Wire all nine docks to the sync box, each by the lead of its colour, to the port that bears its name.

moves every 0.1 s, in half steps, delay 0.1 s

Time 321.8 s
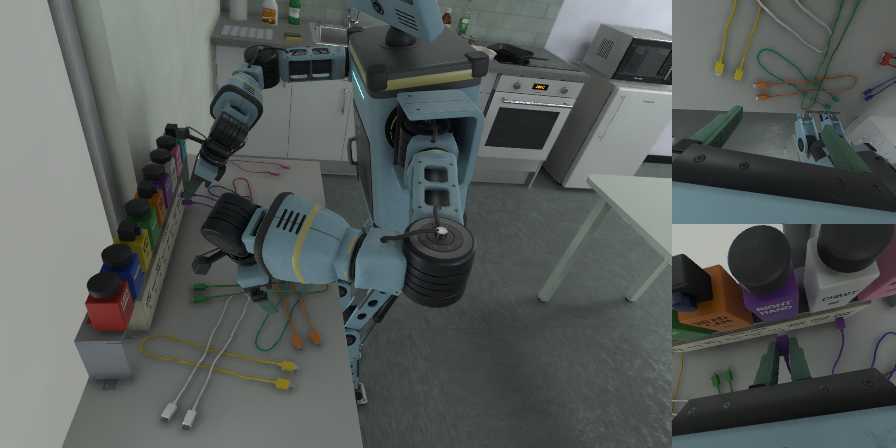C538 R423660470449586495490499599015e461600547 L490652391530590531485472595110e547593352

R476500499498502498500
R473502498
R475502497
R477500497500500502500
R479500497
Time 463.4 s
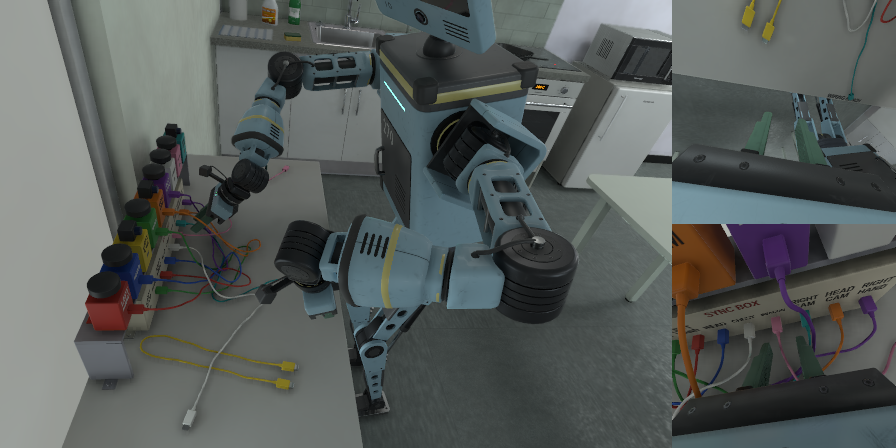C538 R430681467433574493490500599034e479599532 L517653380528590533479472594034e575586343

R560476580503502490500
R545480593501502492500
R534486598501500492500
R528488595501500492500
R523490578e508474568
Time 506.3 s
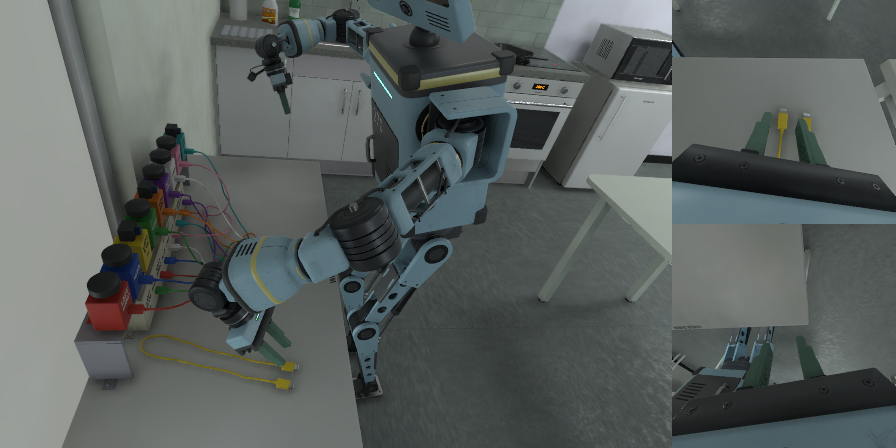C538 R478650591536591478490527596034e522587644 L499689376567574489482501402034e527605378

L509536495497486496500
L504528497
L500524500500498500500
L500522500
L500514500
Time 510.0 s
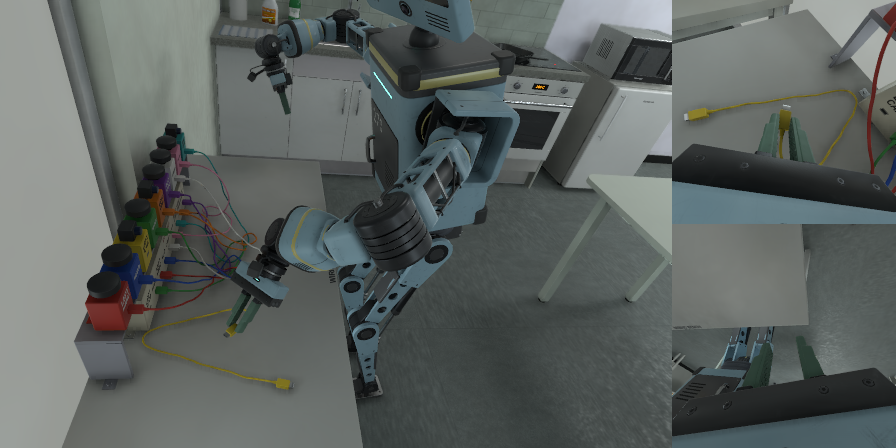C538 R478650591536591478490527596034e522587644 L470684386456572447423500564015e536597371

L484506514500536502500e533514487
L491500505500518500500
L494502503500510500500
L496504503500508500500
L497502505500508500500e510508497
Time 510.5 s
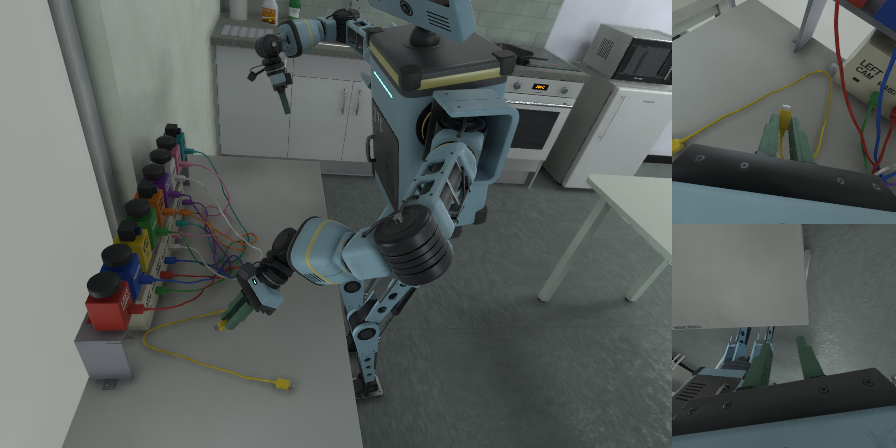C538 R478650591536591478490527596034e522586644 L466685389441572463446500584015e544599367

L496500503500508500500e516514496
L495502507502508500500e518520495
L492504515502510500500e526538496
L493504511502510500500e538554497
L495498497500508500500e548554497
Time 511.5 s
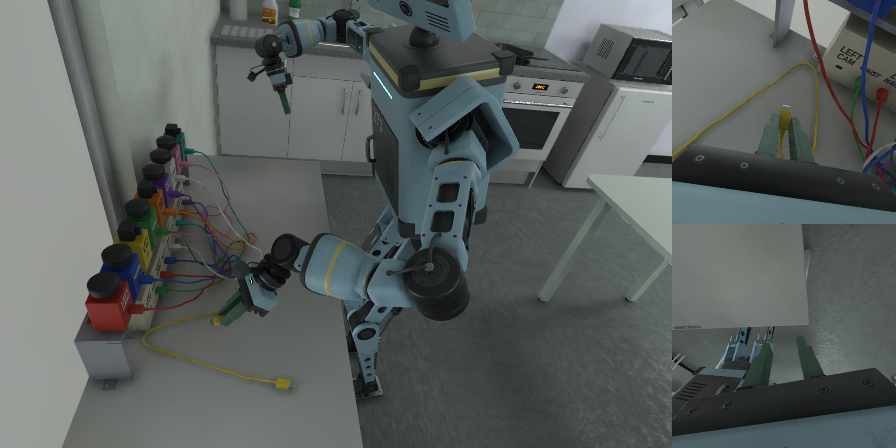C538 R478650591536591478490527596034e522587644 L463686392437573474461499592015e559620368

L456512520498544502500
L433512526500532502500
L421512527500516500500
L421508525500506500500
L429502524
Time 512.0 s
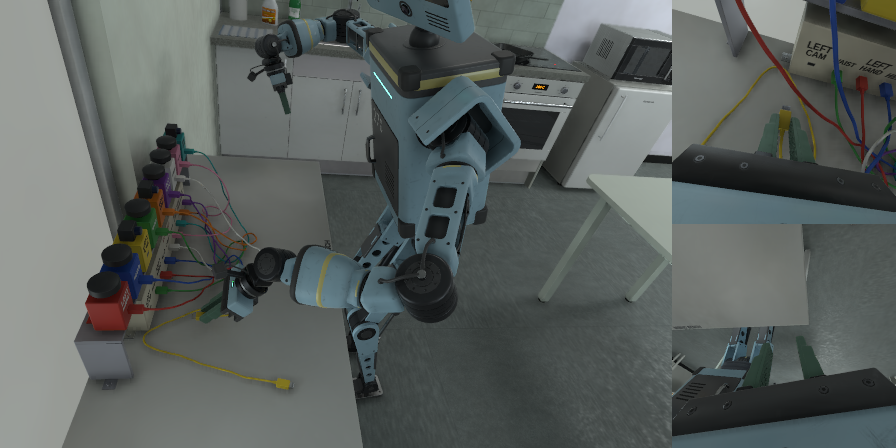C538 R478650591536591478490527596034e522587644 L450690397431572491487500599015e554626371

L439498523
L450498517
L465500509
L478498503
hold
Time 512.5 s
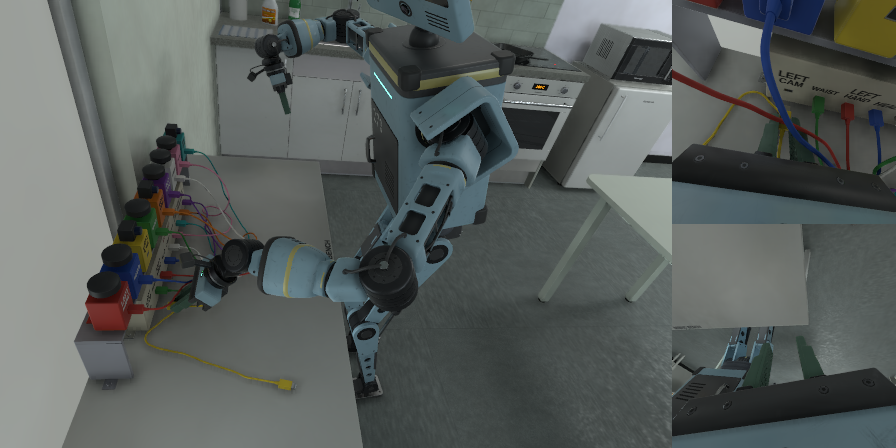C538 R478650591536591478490527596034e522587644 L434690402431572492488500599015e541629379

L498500498
hold
hold
hold
hold
L490502497500500498500
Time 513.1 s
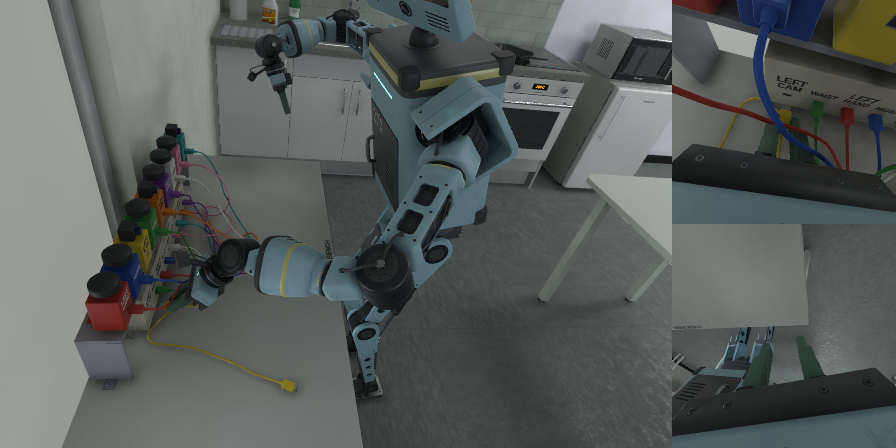C538 R478650591536591478490527596034e522587644 L433690402431572492488500599015e540629379

L479504493501500496500
L475504493
L477504495500500498500
L479502497
L481500497
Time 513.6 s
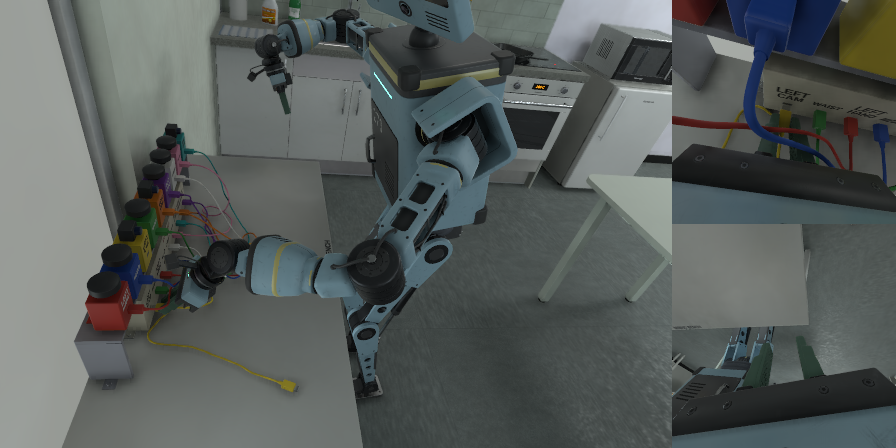C538 R478650591536591478490527596034e522587644 L428691401433574492488500599015e536629382

L477502495500500502500
L469502494499498504500
L471502494499498504500
L477502495
L475502495
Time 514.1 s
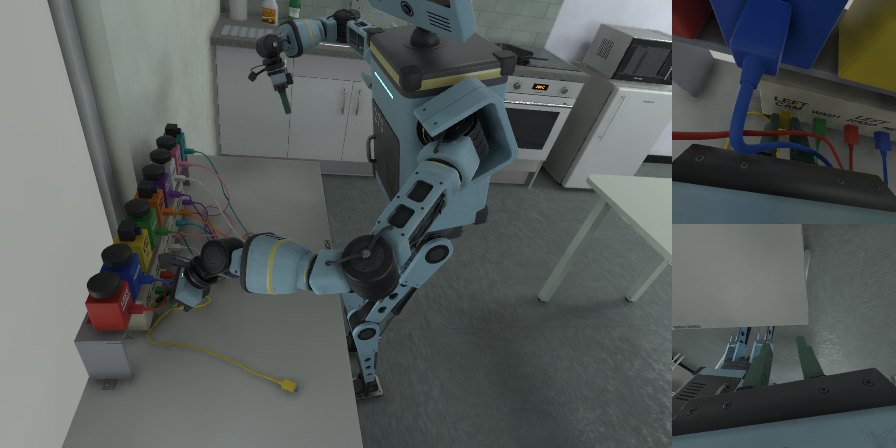C538 R478650591536591478489527596034e522587644 L426691401433574492488500599015e533629384

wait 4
L473502496
hold
L475502495
L485500496501500504500
L496500499
L498500500
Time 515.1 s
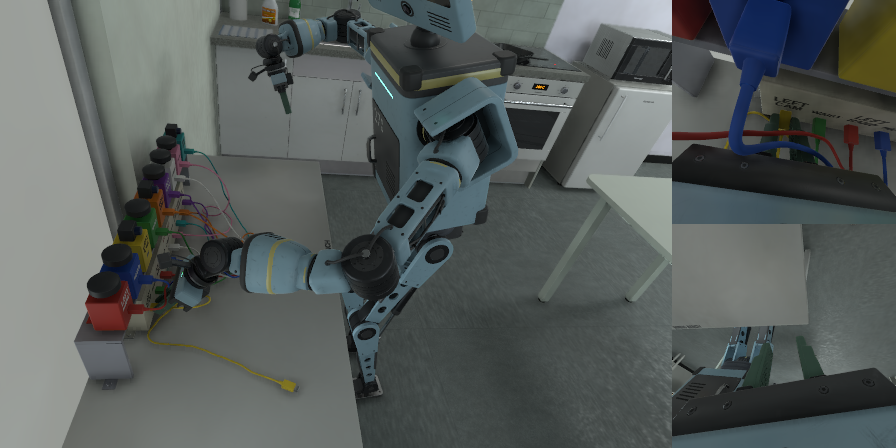C538 R478650592536591478490527596034e522587644 L426691401434574492488500599015e533629384

L498500500500500502500
hold
hold
L498500500500500500519
hold
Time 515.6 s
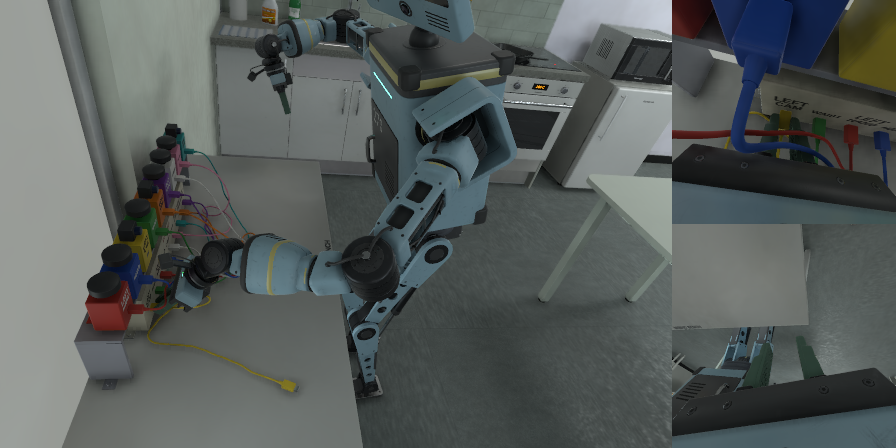C538 R478650591536591478490527596034e522587644 L426691401433574492488500599015e534629383

hold
hold
L504498499
L518488501
L539478505
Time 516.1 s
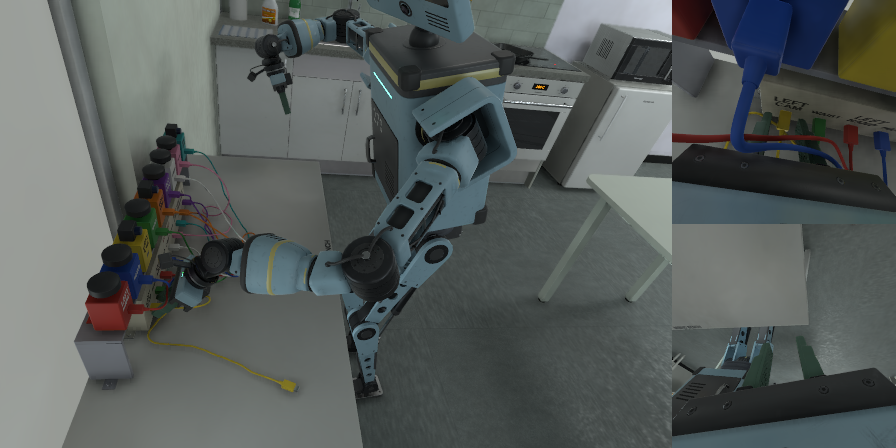C538 R478650591536591478490527596034e522587644 L426691401433574492488500599034e534629383

L563472501502500498500
L582472494501500494500
L593474489501500490500
L599474488502496488500
L594464481503482490500
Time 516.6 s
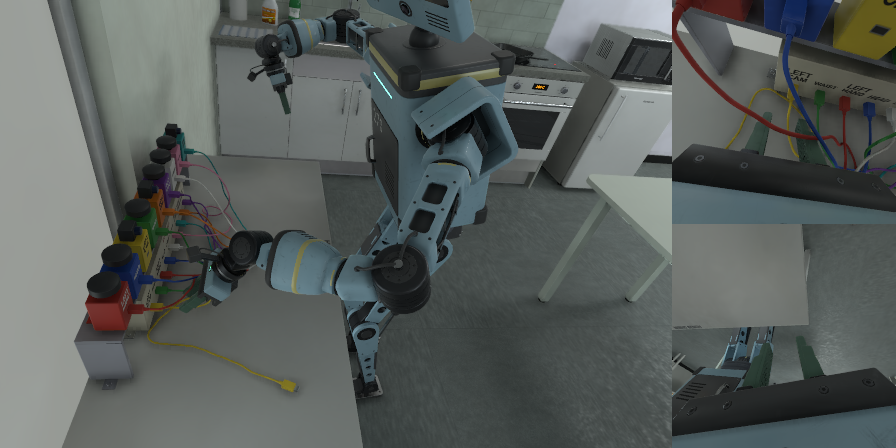C538 R478650591536591478490527596034e522587644 L444684400436576492488500599034e548623373

L581454472503466492500
L558454469503452492500
L540458468503444493500
L530472469501442496500
L528486470502442498500
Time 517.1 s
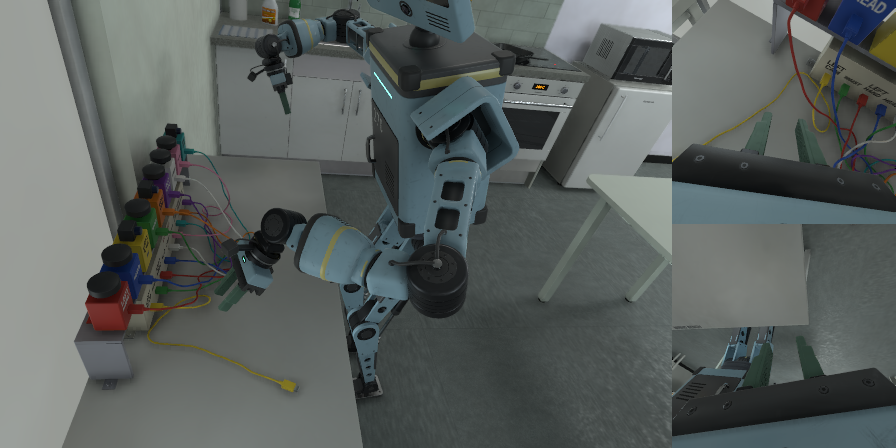C538 R478650591536591478490527596034e522587644 L463672393447581474455500589034e557616367

L530498469502442498500
L532506469502442498500
L532510471504442497500
L533510473504442497500
L533510473502442498500
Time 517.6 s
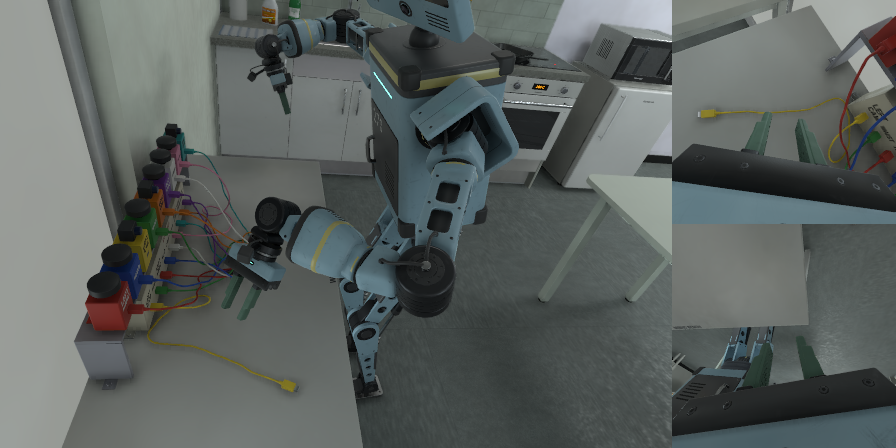C538 R478650591536591478490527596034e522587644 L472671384470583452415500552034e553620369

L533508473502442500500
L535508475504442499500e487498506
L533510477504444499500e484486500
L531510477502444500500e484484498
L533512479504442499500e488486498
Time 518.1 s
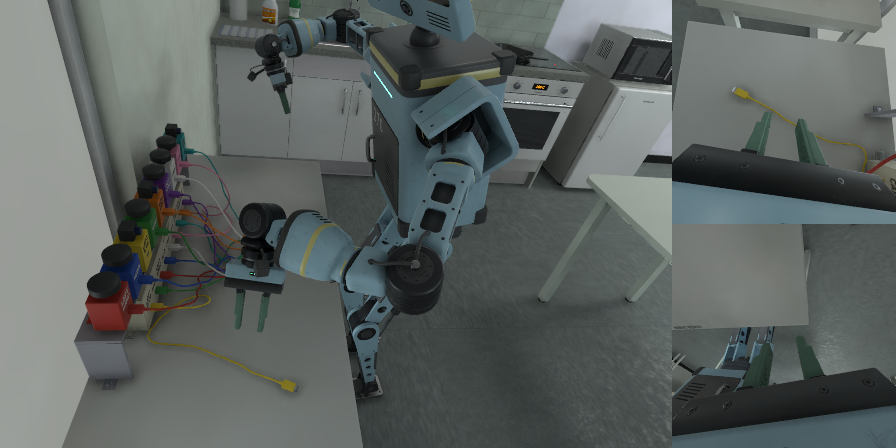C538 R478650591536591478490527596034e522586644 L481673377500584446400499500034e549621371

L533508479504442501500e494490499
L533510479504444499500e496490499
L531512479502444500500e496490499
L529510480502442502500
L530516482503442504500
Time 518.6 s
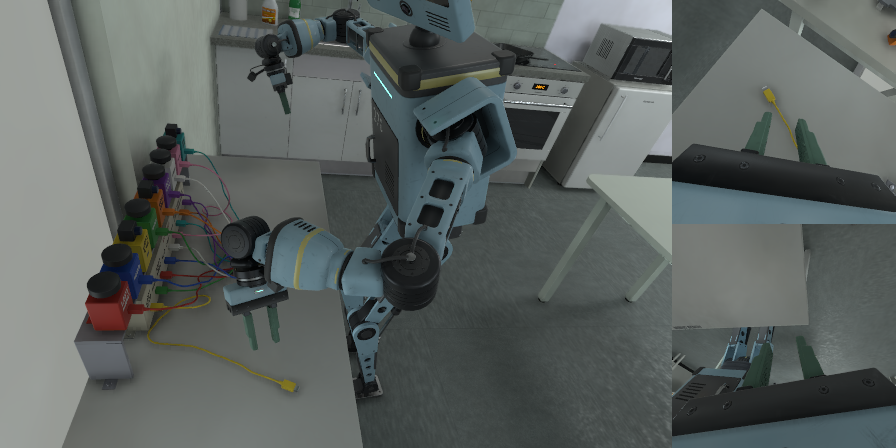C538 R478650591536591478490527596034e522586644 L489676372525585454412500452034e547618371

L532524483502442502500e505496495
L530532484502444502500e504496497
L526538482503446504500
L522536485502454502500
L519534489500464502500
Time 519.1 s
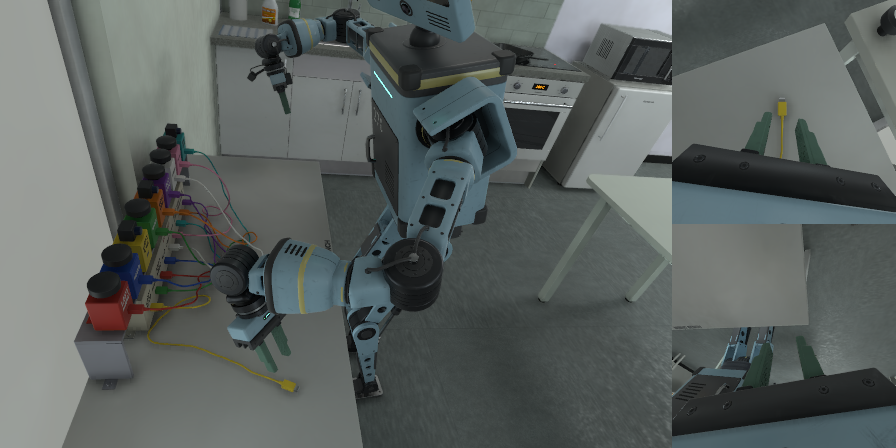C538 R478650591536591478490527596034e522586644 L498684366544587477455500411034e548618370

L509522495500478502500
L505512495500488500500
L502506500500494500500
hold
L500500500
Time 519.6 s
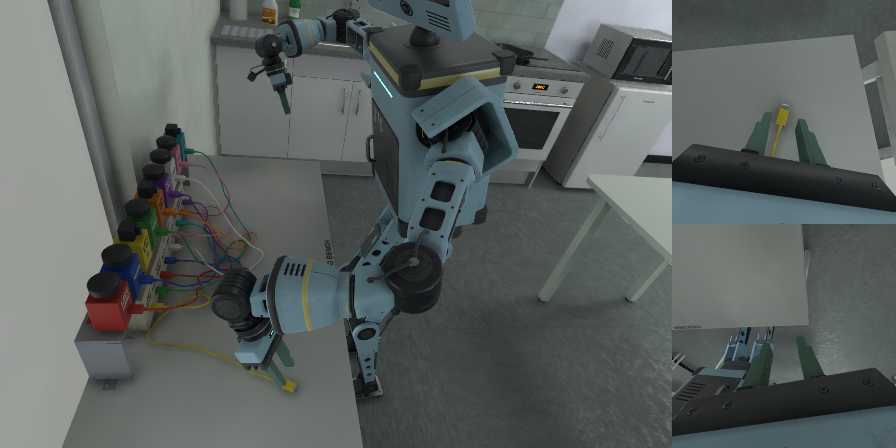C538 R478650591536591478490527596034e522586644 L501689365548587487474500404034e549620371

hold
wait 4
L506516497500504498500
L512532496499508496500
L510536499499506496500
L504530499
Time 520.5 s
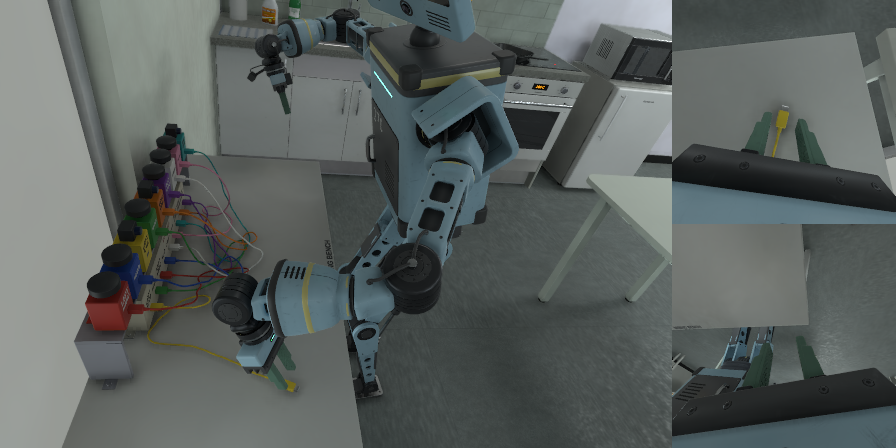C538 R478650591536591478490527596034e522586644 L502692364548586486472500404034e549621371

L502526500
L500522500500502500500
L500514500
hold
L500504500500500500466
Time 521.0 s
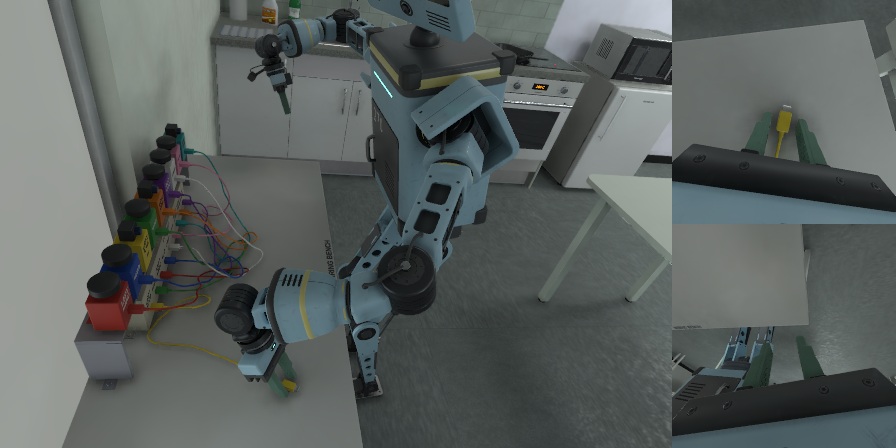C538 R478650591536591478490527596034e522586644 L503699364549586485470500405034e548624373

hold
hold
hold
hold
hold
L502476498
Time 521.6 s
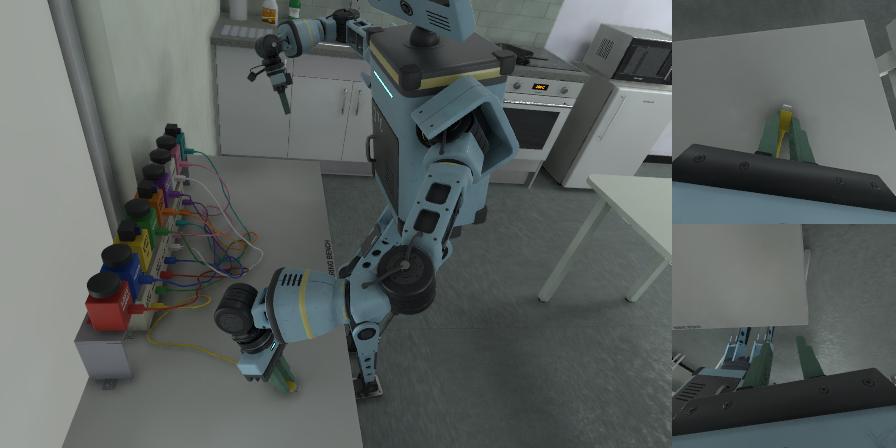C538 R478650591536591478490527596034e522586644 L503699364549586485470500405015e548624373

L500448500500502500500
L491426507500512500500
L482424517500528500500
L471436524500544500500
L464454529500552498500
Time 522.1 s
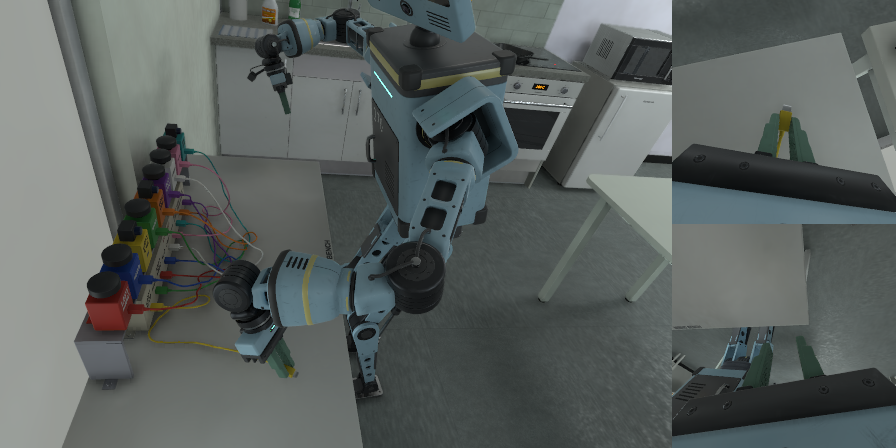C538 R478650591536591478490527596034e522586644 L501685366546586479459500409015e550618370

L460468532500556498500
L458474532500558500500
L458480532500558500500
L456484534500558500500
L456488534498558500500
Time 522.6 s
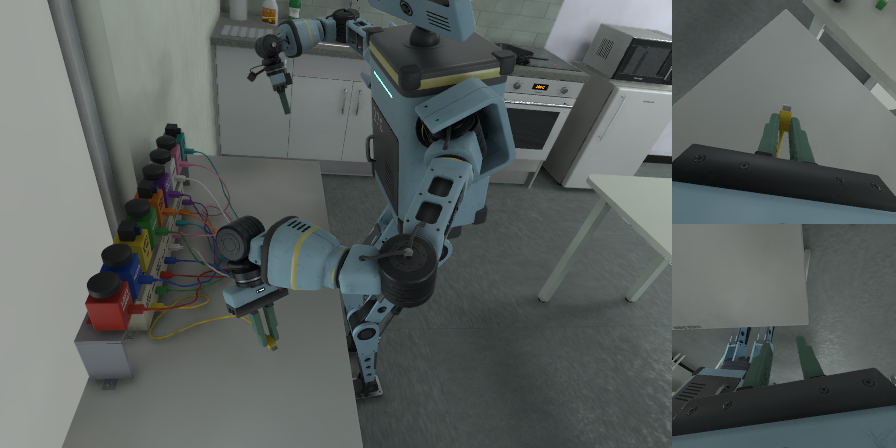C538 R478650591536591478490527596034e522586644 L490676374530586459418500442015e545616371

L456488534498558500500
L457488536500558500500
L455488537500558500500
L455488537500558500500
L455488539500558500500
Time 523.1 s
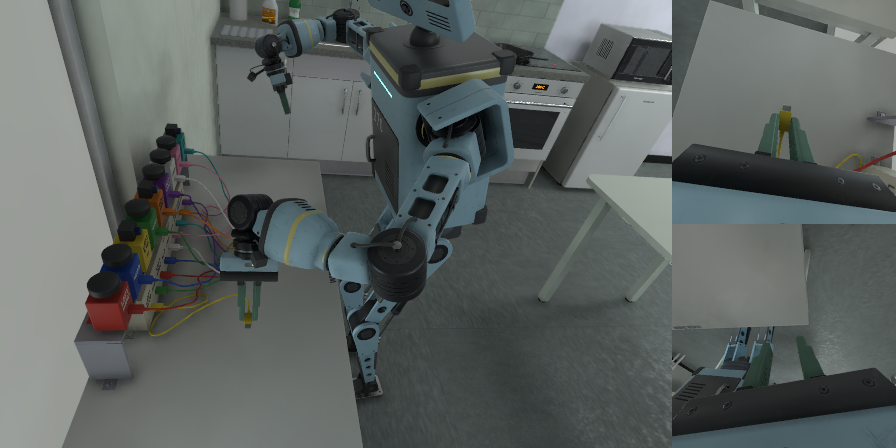C538 R478650591536591478490527596034e522586644 L478672384503586449400500494015e541615372

L457488540500558500500
L457488540500558500500
L455486541500558502500
L458486542500558500500
L460486542500558500500
